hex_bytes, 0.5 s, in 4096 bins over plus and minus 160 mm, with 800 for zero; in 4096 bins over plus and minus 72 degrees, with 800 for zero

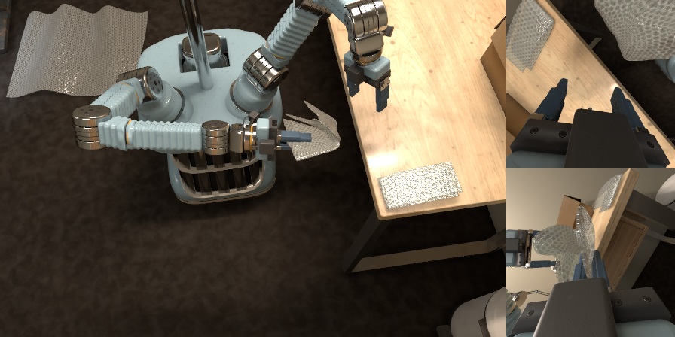R 92 1027 524, 100 4 -4, -5 85 -53, 9. L 236 954 600, 18 95 -24, -64 30 71, 74. Camera 1930, -3 91 40, 100 4 0

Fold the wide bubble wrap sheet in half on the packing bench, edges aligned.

8F691D60C7E78B14E5F15A888F17227EE8255AC3F4
